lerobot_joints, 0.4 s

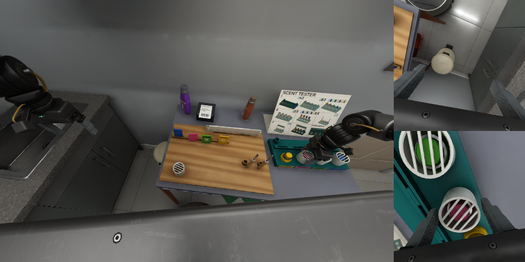R joints 75 78 -106 91 -58 -3 30, 368 -603 68, 0 0 -100, -95 31 0, 71. L joints 135 56 -130 125 -76 19 150, 415 395 337, 0 0 -100, 4 100 0, 110. Torso joints 887. Base. Camera 123 -5 712, 57 -4 -82, -8 -100 0
{"right_j1.pos": 74.6, "right_j2.pos": 78.5, "right_j3.pos": -106.3, "right_j4.pos": 90.6, "right_j5.pos": -58.4, "right_j6.pos": -3.2, "right_j7.pos": 29.6, "right_grip.pos": 65, "left_j1.pos": 135.3, "left_j2.pos": 56.0, "left_j3.pos": -130.2, "left_j4.pos": 125.1, "left_j5.pos": -76.0, "left_j6.pos": 18.8, "left_j7.pos": 150.2, "left_grip.pos": 100, "t1.pos": 887.3, "forward.pos": 0.0, "left.pos": 0.0, "turn_left.pos": 0.0}

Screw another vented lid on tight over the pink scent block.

{"right_j1.pos": 80.2, "right_j2.pos": 78.5, "right_j3.pos": -113.0, "right_j4.pos": 91.6, "right_j5.pos": -57.0, "right_j6.pos": -3.0, "right_j7.pos": -27.0, "right_grip.pos": 65, "left_j1.pos": 135.7, "left_j2.pos": 56.0, "left_j3.pos": -130.1, "left_j4.pos": 125.0, "left_j5.pos": -76.3, "left_j6.pos": 19.2, "left_j7.pos": 150.1, "left_grip.pos": 100, "t1.pos": 884.4, "forward.pos": 0.0, "left.pos": 0.0, "turn_left.pos": 0.0}
